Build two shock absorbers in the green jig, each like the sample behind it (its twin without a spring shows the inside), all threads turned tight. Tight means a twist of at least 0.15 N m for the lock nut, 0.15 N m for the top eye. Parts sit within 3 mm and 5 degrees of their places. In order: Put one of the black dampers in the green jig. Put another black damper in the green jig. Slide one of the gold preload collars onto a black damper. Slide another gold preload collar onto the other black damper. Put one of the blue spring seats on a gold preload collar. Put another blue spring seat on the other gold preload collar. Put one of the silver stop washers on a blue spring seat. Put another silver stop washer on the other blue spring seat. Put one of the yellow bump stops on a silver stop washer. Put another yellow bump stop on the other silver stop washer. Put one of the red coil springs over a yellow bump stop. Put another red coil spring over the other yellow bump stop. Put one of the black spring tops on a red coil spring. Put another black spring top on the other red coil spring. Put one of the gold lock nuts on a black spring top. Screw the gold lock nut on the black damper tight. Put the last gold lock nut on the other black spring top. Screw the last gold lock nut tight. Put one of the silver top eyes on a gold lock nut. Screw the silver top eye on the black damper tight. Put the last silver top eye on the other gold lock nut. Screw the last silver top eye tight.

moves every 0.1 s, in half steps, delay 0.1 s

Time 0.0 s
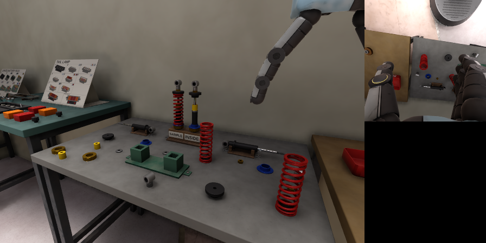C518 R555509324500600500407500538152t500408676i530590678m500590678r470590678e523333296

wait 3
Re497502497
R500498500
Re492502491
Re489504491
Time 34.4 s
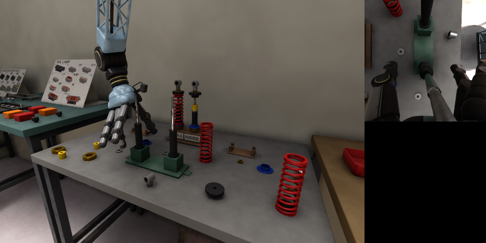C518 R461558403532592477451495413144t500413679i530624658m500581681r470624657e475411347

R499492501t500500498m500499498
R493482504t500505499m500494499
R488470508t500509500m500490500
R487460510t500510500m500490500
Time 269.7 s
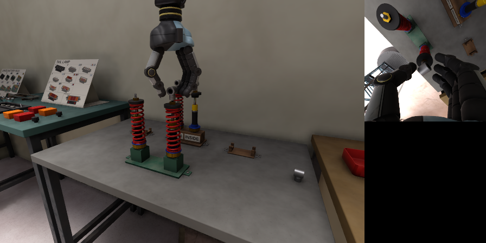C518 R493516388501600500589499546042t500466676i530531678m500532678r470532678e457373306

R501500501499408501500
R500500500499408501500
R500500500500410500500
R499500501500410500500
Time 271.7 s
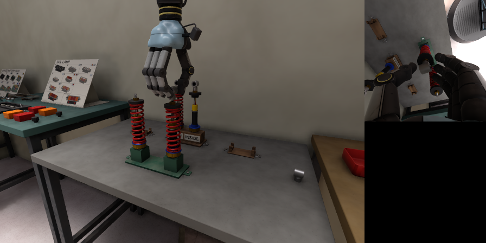C518 R493516388500600500430500428040t500467676i530531678m500531678r470530678e488378295

R501500501500436500500t500511500i500489500m500489500r500489500
Rt500511500i500489500m500489500r500489500
R500500500500496500500t500503499i500500499m500499499r500499499
Rt500505497i500501499m500498498r500500498
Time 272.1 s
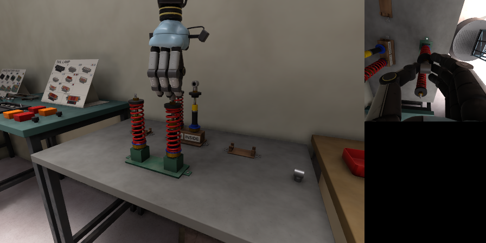C518 R493516388500600500462500408021t500477677i530519678m500522679r470518678e494381293

R501500501500504500500t500509495i500500499m500495497r500499498
R501500501500534500500t500511495i500497498m500493497r500496498
R501500501500570500500t500510496i500495499m500490497r500495499
R501498501501590499500t500509497
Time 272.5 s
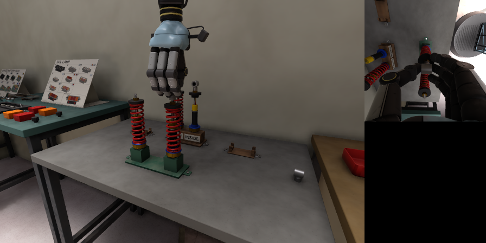C518 R493516388500600500446500416020t500481674i530519676m500524678r470517676e493380294

R501498499501596499500t500508498m500489497
R500498497500596500500i500498500m500488497r500498500
R500500497500596500500t500508497i500498500
R501500499500596500500t500509497m500487497r500498500
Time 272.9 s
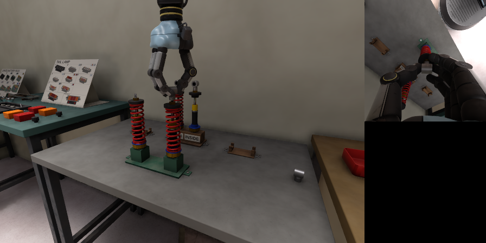C518 R494516388500600500404500471019t500481674i530516676m500524678r470514676e484377296

R500500497500594500500
R500500497500592500500i500499500m500486496
R500500497500592500500t500509497i500499500r500499500
R499500499501592499500
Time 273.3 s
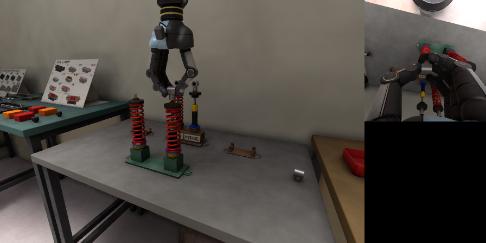C518 R494516387500600500408500540019t500482674i530515676m500524679r470513676e477375299

R499500499501590499500
R497500497500590500500
R499502499500592500500
R497502500500592500500
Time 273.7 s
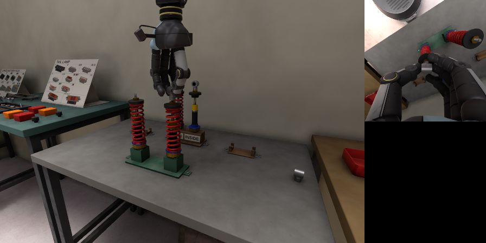C518 R493516387500600500455500589019t500482675i530514676m500524679r470512676e470374301

R497500500500590500500
R499502499500590500500
R500502500500592500500
R499500501501592499500
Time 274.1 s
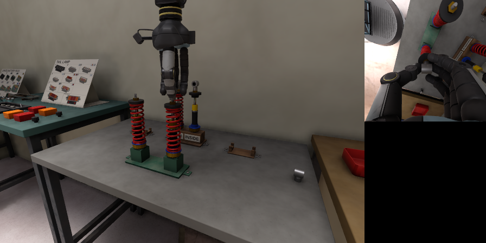C518 R493516387500600500521500598019t500482675i530514676m500524679r470512676e465373303

R499502501501592499500
R497502500500592500500
R499500501500592500500i500499500m500485495r500499500
R500500503500590500500e483502508
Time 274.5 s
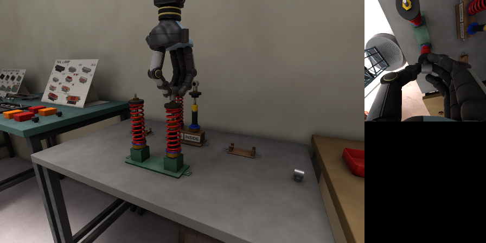C518 R492516387500600500579500561019t500482675i530514676m500524679r470512676e459373305

R500502503501590499500
R501502501501592499500
R500500500500592500500
R500502500500592500500
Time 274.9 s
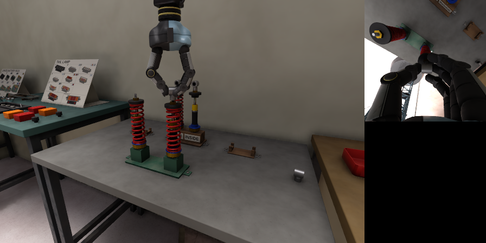C518 R492516388500600500600500497019t500482675i530513676m500524678r470511676e455373307

R501502501500592500500
R501502501501592499500
R501502501501590499500
R501502501500590500500
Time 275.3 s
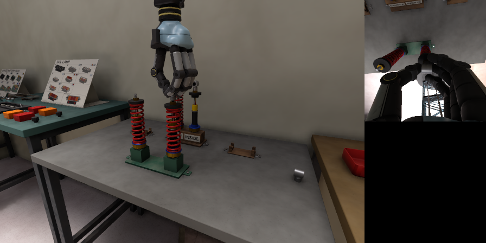C518 R492516388500600501575500434019t500482675i530513676m500524678r470511676e449374310

R503502500500592500500
R503502500499592499500
R501500499500592500500
R501502501501592499500t500507498m500487496e478504512
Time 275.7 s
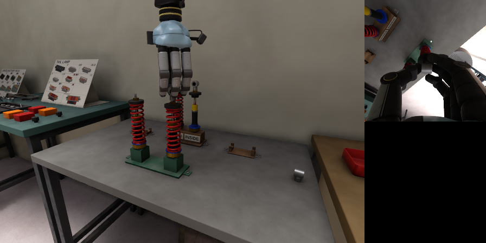C518 R493516388500600500516500401019t500482675i530513676m500524678r470511676e444375313

R502502496501590499500t500503499m500495499
R500502494500590500500t500499500m500501500
R499502496500564500500i500501500r500501500
R500502497499528499500t500499500i500502500m500501500r500502500
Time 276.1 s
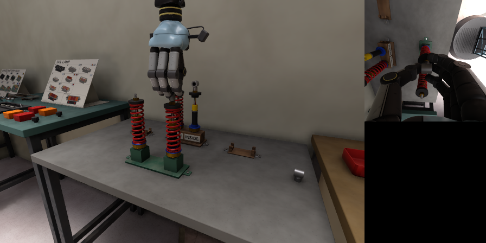C518 R493516388500600501452501412021t500480675i530513676m500525679r470511676e439375315

Rm500501500
Rt500498500i500503500m500502500r500504500
Rt500493500i500508501m500506499r500509501
Rt500487500i500513501m500508499r500515501
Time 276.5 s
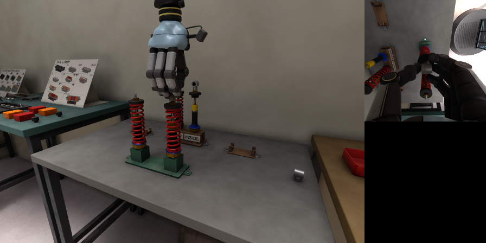C518 R493517387501600500447501415025t500478675i530516676m500527679r470514676e437376316

Rt500485501i500513502r500515502
Ri500509501m500503500
Rt500496500i500505501m500499500
R500500500500474500500t500501500
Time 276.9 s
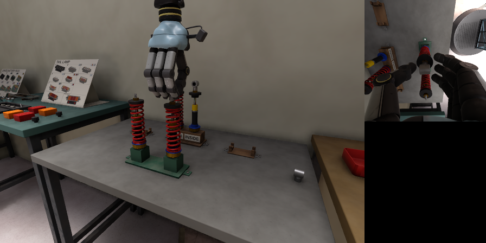C518 R493517387501600500447500415045t500464676i530529678m500533678r470529678e437376316

R500500500499436501500r500502500
R501498499499414501500i500501500
R501498501500410500500
R500500500500410500500
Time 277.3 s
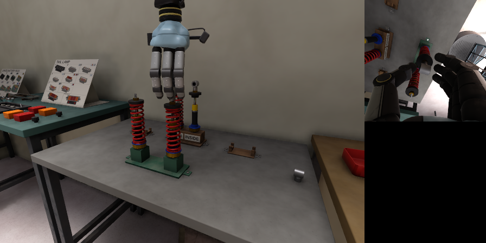C518 R493516387500600500492500400042t500466676i530531678m500532678r470531678e441375314

R500500500499410501500
R503500500500410503500
R501500501501410501500
R500500500500410500500
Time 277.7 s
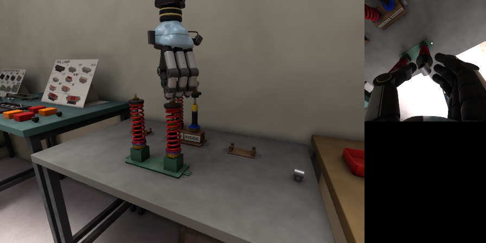C518 R493517388500600500557500418042t500466676i530531678m500532678r470532678e447374311

R500500500500410500500
R500500500499410501500
R500500500499410501500
R500500500500410500500
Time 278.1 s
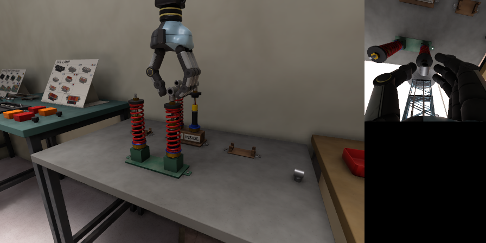C518 R493517388500600500596500472042t500466676i530531678m500532678r470532678e452373309

R500500500500410500500
R500498500499410501500
R501500501499410501500
R501500501500410500500
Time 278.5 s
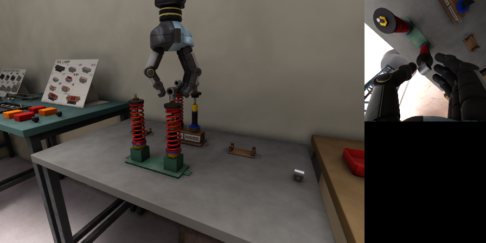C518 R493516388500600500592500538042t500466676i530531678m500532678r470532678e457373307

R500500500500410500500
R499500501500410500500
R499500501499410501500
R500500500499410501500
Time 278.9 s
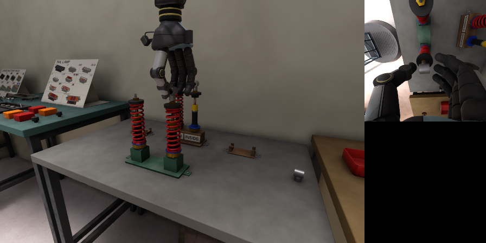C518 R493517388501600500548499588042t500466676i530531678m500532678r470532678e461373305

R501500499500410500500
R499500499500410500500
R499500499499410501500
R500500500499410501500
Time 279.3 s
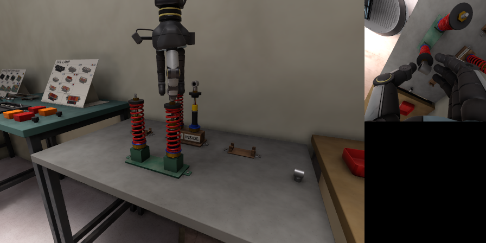C518 R493517388501600500481500598042t500466676i530531678m500532678r470532678e466373303

R500500500500412500500e531506487
R500498500500410500500
R500498500500410500500
R500500500500410500500
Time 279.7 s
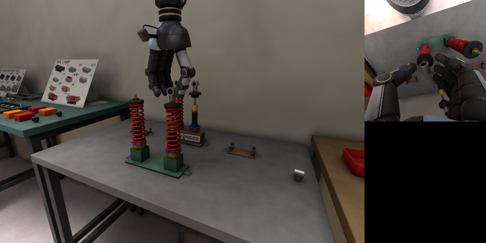C518 R493516388500600500424500565042t500466676i530531678m500532678r470532678e473374300

R499500499500408500500
R500500500500406500500
R500500500500406500500
R500500500500406500500
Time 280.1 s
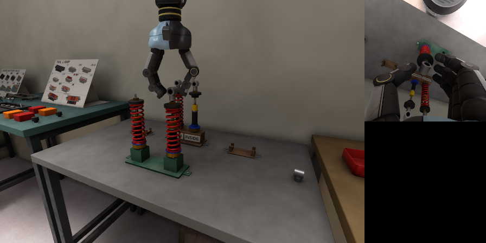C518 R493516388500600501400500501042t500466676i530531678m500532678r470532678e479376298

R500500497497406500500
R501500499497406500500i500499500m500499500
R501500501500406500500t500504500i500496500m500496500r500496500
R501500501500406500500t500508500i500492500m500492500r500493500
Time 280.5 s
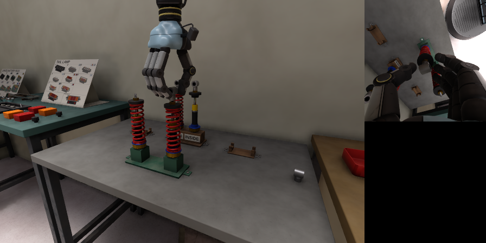C518 R493516388500600500424500435042t500466676i530531678m500531678r470532678e486378296

R501500501500428500500t500511500i500490500m500490500r500490500
R501500501500466500500t500512500i500489500m500489500r500489500
R500500500t500504500i500499500m500498500r500497500
Rt500501499i500501499m500500499r500501500
